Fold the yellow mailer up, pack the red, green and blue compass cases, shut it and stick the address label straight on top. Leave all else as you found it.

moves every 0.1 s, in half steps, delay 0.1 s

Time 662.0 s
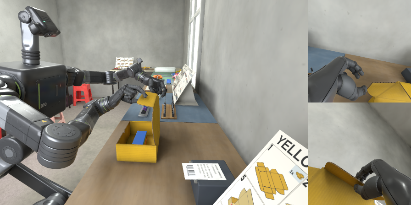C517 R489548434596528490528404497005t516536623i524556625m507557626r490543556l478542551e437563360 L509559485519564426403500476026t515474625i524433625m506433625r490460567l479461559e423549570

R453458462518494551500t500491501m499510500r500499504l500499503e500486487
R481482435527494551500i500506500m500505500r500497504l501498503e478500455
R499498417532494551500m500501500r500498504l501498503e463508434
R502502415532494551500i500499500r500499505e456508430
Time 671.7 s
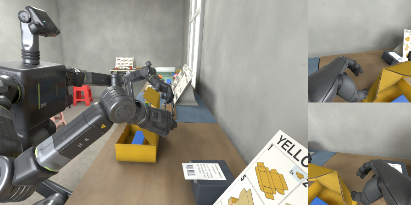C517 R505564394499568573600500501042t515518625i523575626m506575625r490540566l478539560e417574339 L512563472486568428402500519042t515482624i524424625m506425625r490460566l479461560e435553559

R484498533 L479498468
R489498535 L485498467
R495498537 L490498464
R499498537 L494498463
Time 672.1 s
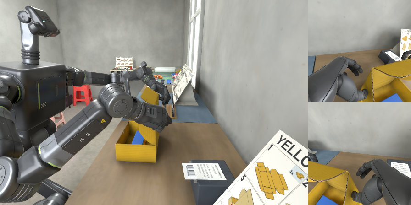C517 R502563401498568573600500502042t514518625i523575626m506575625r490540566l478539560e418575341 L507563465486568428402500518042t514482624i524424625m506425625r490460566l479461560e436553559

R504498534 L499498464
R508498532 L503498467t502498500
R509498525t503500499 L505498475
Lt503498500
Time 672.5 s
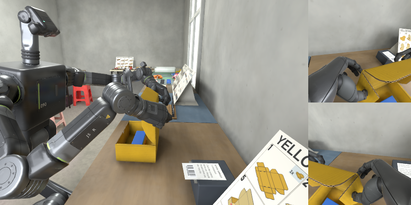C517 R503563408498568573600500502042t513518625i523575626m506575625r490540566l478539560e421576344 L507563458486568428402500519043t513483624i524424625m506425625r490460566l479461560e439553555

R500498504t504501499
Rt504501500 Lt503499501
Lt503499501
Rt503501501
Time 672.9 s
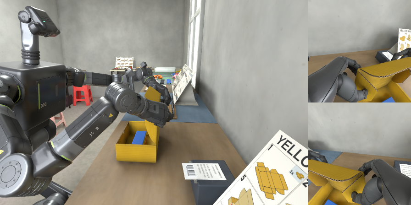C517 R504563410498568573600500502043t515518623i523575626m506575625r490540566l478539560e421576345 L507563457486568428402500519042t514481624i524424625m506425625r490460566l479461560e440553554

Rt501499501i500493500m500495500 Lt501500500i500505500m500505500
hold
Rt500499500i500493499m500495500 Li500505500m500505500
Ri500493499m500495500 Li500505500m500505500
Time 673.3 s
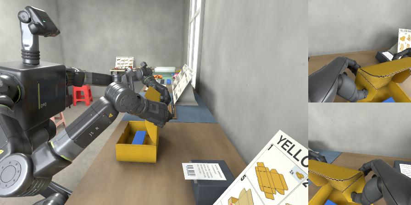C517 R504563410498568573600500502040t515516624i523570626m506572625r490540566l478539560e421576345 L507563457486568428402500519038t514481625i524428625m506429625r490460566l479461560e440553554

Ri500494500m500495500 Lt501500500i500505500m500505500
Rm500495500 Li500505500m500505500
Ri500495500m500495500 Li500505500m500505500
Ri500494500m500495500 Li500505500m500505500
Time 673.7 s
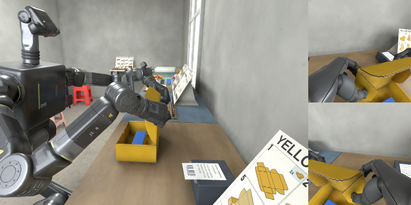C517 R504563410498568573600500502034t514516624i523563626m506566625r490540566l478539560e421576345 L507563457486568428402500519032t514482625i524434626m506434625r490460566l479461560e440553554

Ri500496500m500495500 Li500506500m500505500
Ri500500499m500495500 Li500506500m500505500
Rt501502500i500501499m500495500 Li500502500m500505500
Rm500495500 Lt501496500i500502500m500501500
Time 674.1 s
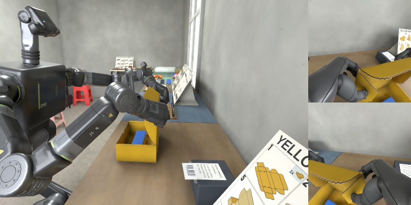C517 R504563410498568573600500502031t514514624i524560626m506560625r490540566l478539560e421576345 L507563457486568428402500519028t514483625i524439626m506440625r490460566l479461560e440553554

Rt501504500m500499500 Lt502487498i499505498m500503498r500500499l500499499
Rt501513499i499496499m500497498r500500499l501500499 Lt502479496i498509497m499506497r500500497l501500498
Rt502521497i499492498m499493496r500500497l501500497 Lt503475494i498512495m499509495l501500497
Rt502525495i498490497m499490495 Lt502482496i498511496m499509496r500500497l501500497
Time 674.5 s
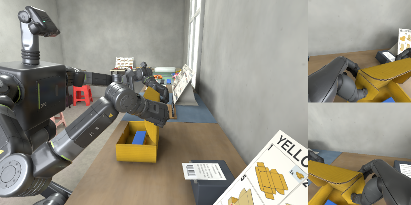C517 R504563410498568573600500502028t514516624i523560625m506558626r490540566l478539559e421576345 L507563457486568428402500519019t514477624i524442625m506443625r490460565l479461559e440553554

R495500498501500497500t502518496i499491497m499490495r500500497l501500497 L496498497501500497500t502486497i498513496m500510496r500500497
R489502497499502494500t501508499i499492498m500491497r500500497l501501497 L495500498499502494500t500495499i499507498m500505499r500500497l500500498
R475506495499504485500t500506499i499493498m500491497 L480504501498502483500t499494498i499507498m500504499r500500497l500500498
R456508498500502470500t499507498i499493498m500492497r500500497l500500498 L460508505496502471500t499491497m500503499r500500497l500500498
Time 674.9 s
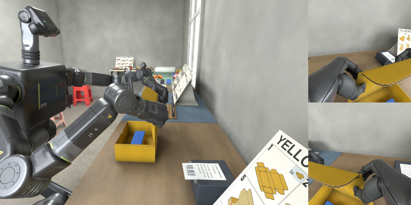C517 R503564410500568573600498502006t516531623i523553623m506552623r490540562l479539556e420577345 L507564456487568428402502519002t516467623i523450623m506450622r490460561l479461555e440554554

R442514501501500463500t499510497m499492496r500501497l500500498 L446514508494500463500t499489497i499505498l500499498
R440520502500500462500l500500498 L445520507494500463500r500499498l500499498
R446528501498498462500t499513496i498491497m499488495r500501498l500501498 L449526507495502464500t498485496i498508498m499507498
R449532502499498464500r500501498 L453532505495502464500r499499498l500499499
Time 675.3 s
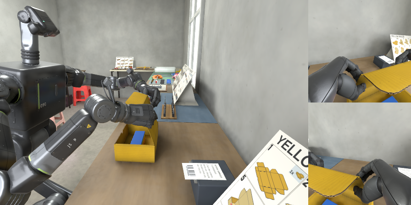C517 R494566411517566573597474501003t515533622i523551623m505551623r490541559l479540553e407585340 L498566457503566425405526519001t516467623i523451623m506450622r491460558l479460553e431558562

R454538502499498464500m500488495l500501499 L455536506495500464500t498484495i498508498m499508497l500499499
R458542502500498466500i499495498r499501499l500501499 L460540505495500464500t499482494i498508498m499509497r499499499
R469536501500498475500t501515495i500497499r499501499 L472534503495502473500i499506498r500498499l500499499
L488520502t500480493
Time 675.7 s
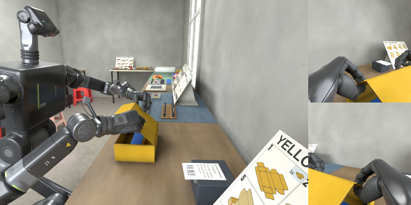C517 R485572411533560573586449502002t514531623i522547623m507550624r490542557l478541551e390594338 L489572458519560422416551518002t514469624i522454624m506451624r490459557l478459551e419569566

R496508500499500498500 Li499504498m500511494
L503506501501500502500i499503499m501510495
R500504500
Lm501511494
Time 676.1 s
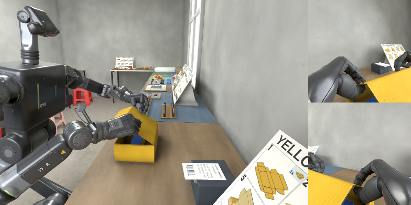C517 R483574411537558573583444502003t514531623i523546623m508550625r490542556l478541551e386595338 L487573458522557421419556518002t512470624i522455624m504450625r490457556l478458551e416572566

Rt500508498i500499500m498494497
R499504498t500501500i500501500m500500501
R500502491t500499500m500501500
R498502483t500499500i500502500m501502500
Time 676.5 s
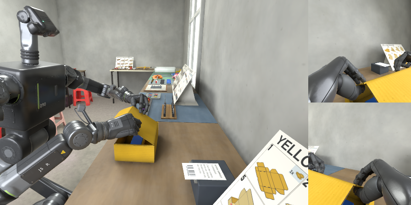C517 R483574411537558573583444502004t514530623i523547623m507550625r490542556l478541551e386595338 L487573457522557421419556518002t511470624i522455624m502449625r490457556l478458551e416572566

R495496460499502503500t501499500i500502500m500501499
R484488427498504505500t501499499i500502499m500501498 L504506503
R475474427495510516500t501494500i501514501m501512499r500500503l500500502
R467458463488518533500t500488500i501521502m500519500r500499504l500499503 L504506503i500502499m503513493
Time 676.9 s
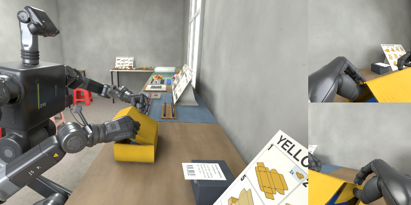C517 R481573402537559572584446501009t514527624i523550623m508553625r490542556l478541551e381589331 L487573458522557421419556518002t511469624i522455624m502449625r490457556l478458551e416572566

R465448498485524544500t500484501i500520502m500522501r501497505l501498506 Lm503514492
R467446520481528546500t500485501i500520501m498518501r500499505
R473450539479522541500t501491500r500500504l500500503 Lm499512493
R484454563476514535500t501498500r500501503l500500502
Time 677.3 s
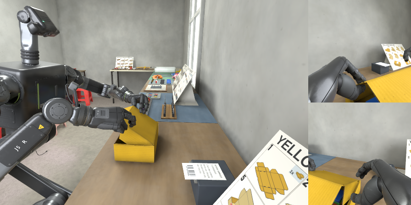C517 R474565399528575560595471491049t514511624i523574625m508577625r490540562l479539556e390581327 L487573458522558421419556518001t513469624i523455624m506450625r490457556l478458551e417572566

R492462588471506531500t500502500m499502500r500500502l500500502
R498466612469500528500t500503500i500501500r500500502e663420595
R501478622473496521500e632400586
R504496622478496514500e598402577
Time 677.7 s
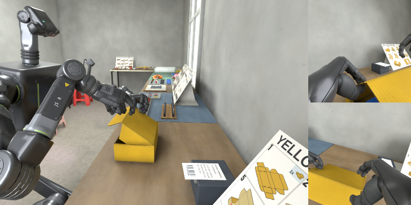C517 R471557416512589544599492488057t515510624i524582625m506582625r490540565l478539559e423568341 L487573458522558421419556518001t513469624i523455624m506450625r490457556l478458551e417572566

R506522614486498507500e567436575
R506542614495498503500e548482581
R505542586e527510565
R500522543
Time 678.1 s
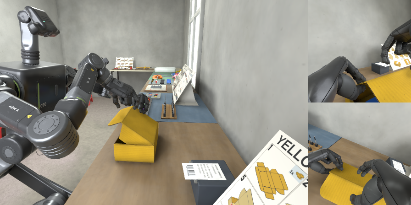C517 R472561441505594533600498490056t515511624i524582625m506582625r490540566l478539559e439554358 L487573458522557421419556518001t513469624i523455624m505450625r490457556l478458551e417572566

hold
hold
hold
hold
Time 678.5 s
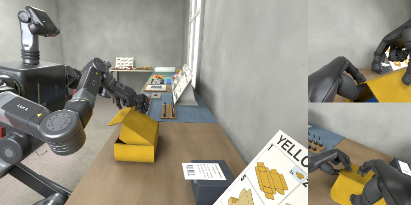C517 R473564446505594534600498491056t515511624i524582625m506582625r490540566l478539559e441555362 L487573458522558421419556518001t513469624i523455624m505450625r490457556l478458551e417572566

hold
R500498496
hold
hold
Li499501499m499513492
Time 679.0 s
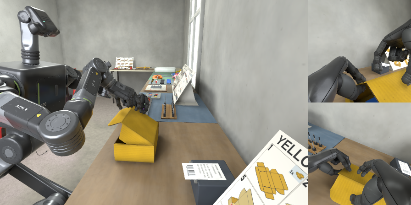C517 R473564446505594534600498491056t515511624i524582625m506582625r490540566l478539559e440555362 L487573458522557421419556518001t513469624i523455624m505450625r490457556l478458551e417572566

hold
R497502499 Lt501485495m499510494
R498516501500504491500 Lt500495499i500501500m499503498
R499530503500510482500 Lt500501500i501499500m499499500
R498528501499510476500 L501504506t500501500i501498501m500498501
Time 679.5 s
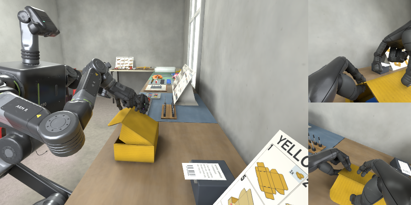C517 R473565446507594534599496490056t515511624i524582625m506582625r490540566l478539559e440556362 L487573458522557421419556518002t512470624i522455624m506450625r490457556l478458551e417572566

R499516498497510477500 L503500519t500501500i500497501m500497501
R498506496498506483500 L506492546502500504500t500500499i500497501m500497500
R497502499t499501500 L513486568505500504500t501502499i501493500m500493499r500501501l500501501
L525490552508502511500t503507500i501479500m500486500r500501502
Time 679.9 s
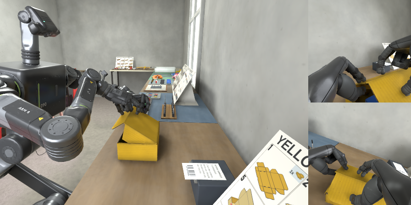C517 R474570446524592531597481483057t516511624i524582625m506582625r490540566l478539559e439560362 L488574463521559422418554519009t512474624i523453625m506447625r490457556l478458551e415567569

R499500498 L538500521514504518500t502505500i501481500r500502506l501502505
L545504503516504521500t502501501r500501504l501501504
L551506498520504525500t501497500l501501506
L567510489527504533500t501496500r500502503
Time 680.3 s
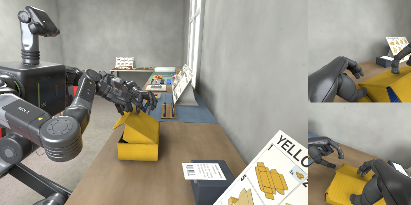C517 R474570446524592531597480483056t515511624i524582625m506582625r490540566l478539559e439560361 L496574470512567427413543524029t514478624i524434625m506434625r490459561l478460555e420550572

Rt499501500 L582516479532508540500t500496500r500502503l500501503
L580524462533512541500r500501503
L569532446528516535500l500500501
L543542423517518520500r500499501
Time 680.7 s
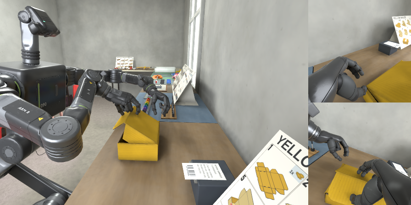C517 R474570446524592531597480483056t515511624i524582625m506582625r490540566l478539559e439560362 L511579467488581442407512536025t515474624i524433625m506433625r490461564l478461559e438544558

L517552407508520507500r500499501
L489550415503514501500r500499501
R497498499501502497500t499501500 L477540435502508499500
R505504497500504491500 L480522467r500500501
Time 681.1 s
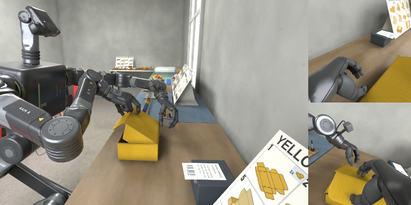C517 R474570446524592531597480483056t515511624i524582625m506582625r490540566l478539559e439560362 L515589450473584452413500549025t515473624i524433625m506433625r490460565l478461559e451548540

R512510498498504488500 L486510487
R520516496499502494500t500503501 L494504497t501503501
R523518497 Lt501505501
R519520497501502497500 Lt502505501
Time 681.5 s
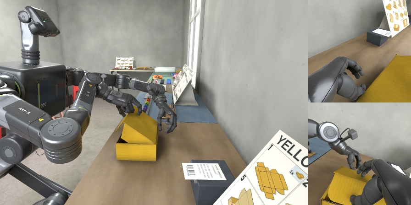C517 R477572446530591530595475481059t514509624i524582625m506582625r490540566l478539559e439561361 L513592446473584453413500550021t514470624i524433625m506433625r490460566l478461559e451549538

R510524497500504491500t501508500 Lt502506501
R498526496500506482500t502511500r500500502e494516497
R489526497499508476500t502512499 Lt502507501e499496503
R485526497498510470500t502512499r500499502
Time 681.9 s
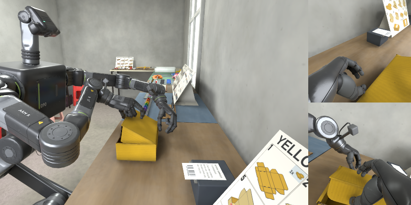C517 R479576445535589528593470480062t514506625i524582625m506582625r490541565l478539559e438563361 L513592446473584453413500550023t515471624i524433625m506433625r490460566l478461559e451550538

R481524499498512467500t502513499 Lt502507501
R484514499499508478500t502513499r500499502 Lt502507501
Rt502514499
Lt501505500
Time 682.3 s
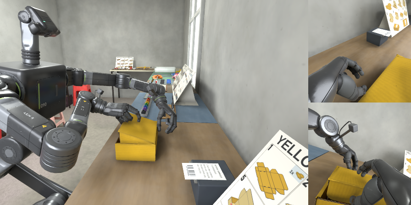C517 R476581445553581524584452475060t514508624i524582625m506582625r490540567l478539559e436568362 L513592445473584453413500550025t516474625i524433625m506433625r490460566l478461559e452549538

Rt503514499
R499498498503502501500t503514499r500499499
R496498497501496511500t503515499
R494496497501492520500 Lt500504501
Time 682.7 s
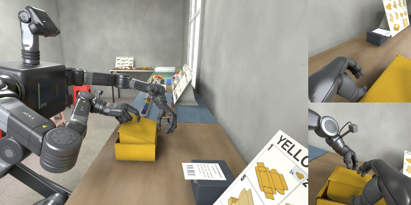C517 R476581445552582524585453475058t514509624i524582625m506582625r490541567l478539559e436568363 L513592445473584453413500550026t516474624i524433625m506433625r490460566l478461559e452549538

R491494496501490527500t503515499e500484482
R490496494501488527500r500499499e500482482
R490496494501488527500t501510499 Lt499501500
R490500494500488530500
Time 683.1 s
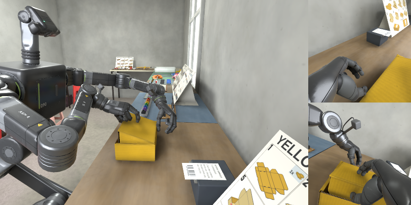C517 R473580445534590527594470483054t517516624i524582625m507587625r490540566l478539559e436565360 L513592446473584453413500550027t516475625i524433625m506433625r490460566l478461559e451549538

R490500494494490528500t499506500m499493500 Lt499501500
R490502494489492526500t499503500m499491499r500501500 Lt499500500
R490502494488494524500t499500500m499491499
R490502494488494524500t499497500m499494499 L498496505t500499500
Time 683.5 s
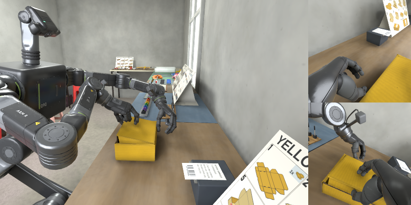C517 R471581443514596524599488490047t516521624i524582625m506583625r490540566l478539559e437563358 L513592445473584453413500550027t515475625i524433625m506433625r490460566l478461559e451549538

R490502494487496523500t499493500m500496500 L504486525500498500500t500498500
R492504498487496523500t499492500 L511478546500496500500
R493506499487496523500m500498500e513480516 L517472559499494498500
R495506498487496523500m500499500e513470511 L516472560500494500500
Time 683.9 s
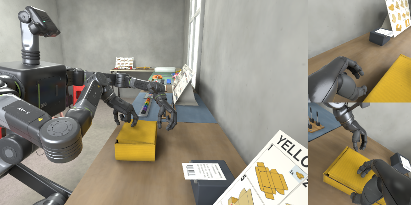C517 R469582442497599516600504494052t515514624i524582625m506579625r490540566l478539559e439560361 L515590452474584452412500548025t515474625i524433625m506433625r490460566l478461559e450548541

R494506497491498516500m499500500e510470506 L507468555500488500500
R496504497494500510500m500501500 L498464548500482500500
R495506498495500507500 L494464544500480500500
R496506497497500506500m500502501e502494504 L496464539500480500500
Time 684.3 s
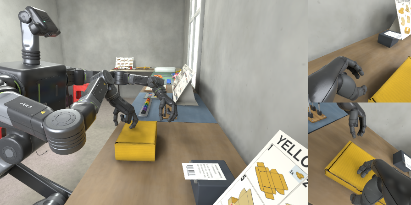C517 R468583442486599509599515495054t515512624i524582625m506579624r490540566l478539559e441555363 L517583464479584450408500539025t515473625i524433625m506433625r490460566l478461559e446545548

R496504497498500505500m500502501 L497478524500488500500
Rm500502501
Rm500502501
Rm500502501
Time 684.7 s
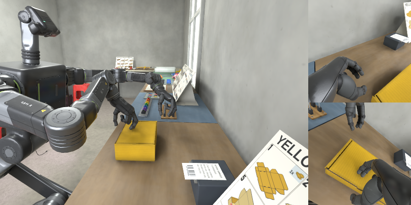C517 R468584442483598508598518495055t515512624i524582625m506581625r490540566l478539559e442553363 L517580468483584448405500532025t515473625i524433625m506433625r490460566l478461559e443542553

R497500499m500503501
R497500499
hold
Rm500503500 L496498497
hold
Rm500504500
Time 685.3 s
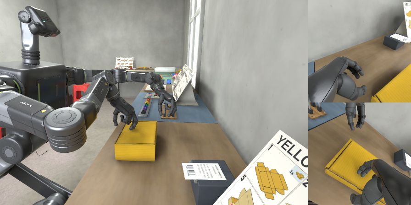C517 R468584442483598508598518495055t515512624i524582625m506582625r490540566l478539559e442554363 L516580468482584448405500532025t515473625i524433625m506433625r490460566l478461559e443542553

hold
hold
R498456492501500497500t500506500i500494500m500495500e506448490 L490450498502504499500t500505500i500495501m500495500e499476503
R500420482501500493500t500512500i500489500m500488500e506402477 L481412499504510495500e498460505
R517430455499500480500t500512500i500488500e488420452 L470422498510526485500i500496500e497470504
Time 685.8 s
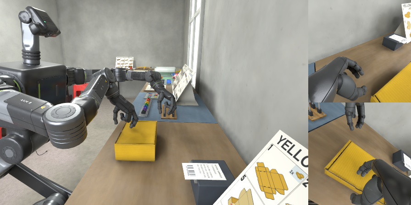C517 R468579441484598508599516495050t515515624i524579625m506581625r490540566l478539559e442550363 L516574468482584449406501534030t515476625i524430626m506430625r490460566l478461559e443541553

R537472424498500470500t500503500i500497500m500495500e469472428 L460466496517544480500e500492500
R554498406496500463500t501508499i499496499m500497499r500500499 L458490493517554477500e500502500
R559506398496500459500t500499500i500498500m500498500r499500500 L458496493519556476500
R559508398495500457500t500502500i500496500m500496500r500500501e435534417 L454496495520556474500
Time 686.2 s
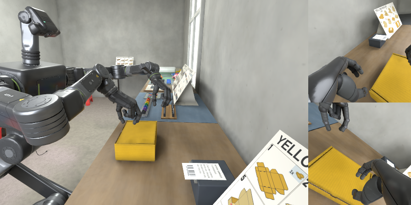C517 R477573425506600506600494495031t515525624i523570625m506571625r490540566l478539559e437540349 L508567468482592465422508562035t515478625i524428625m506428625r490460566l478461559e442537554

R555510399495502457500t500505499m500497499r500500499 L451494497520556474500
R555510399495502457500t502521495i499491498m500490497r500500497l501500498 L451494497518556475500
R555512399496500459500t500499500i500499500m500500501r501500500l501500500 L452496496519556476500
R558514399496500459500t500506499i500495499m500496500r500500499l500500499 L453498498521556475500
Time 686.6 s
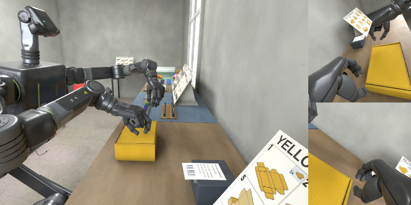C517 R491575403536593502593464495013t516536622i523564624m506564623r490540564l479539558e422547332 L498567468490598484455510589035t515478625i524428625m506428625r490460566l478461559e442537554

R559514398495500457500t499490503i501504501m500504502r500500502l500500501e427524452 L456496498519552476500
R559516398497500456500l500500501e435524462 L472496499510534485500
R559516401497502456500i500504501e446528474 L488498499
R561518402497502456500m500501500e457536487
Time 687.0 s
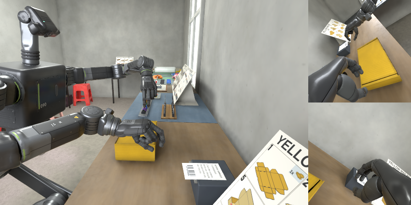C517 R504578382563578499578437496024t515528624i524566625m506567625r490540566l479539559e406552322 L491567468501600496485504599035t515478625i524428625m506428625r490460566l478461559e443536553

R557516411496500459500e470538495
R534514444498500474500
R510504481
hold
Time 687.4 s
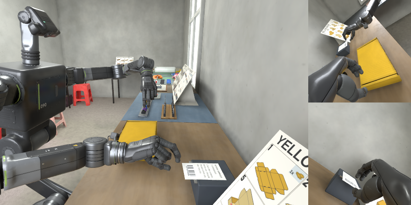C517 R514581366578562497562421498026t515527624i524567625m506567625r490540566l479539559e399559320 L492567468500600496485504599035t515478625i524428625m506428625r490460566l478461559e443537553

hold
L498498501502500499500
R500498500
R513510500
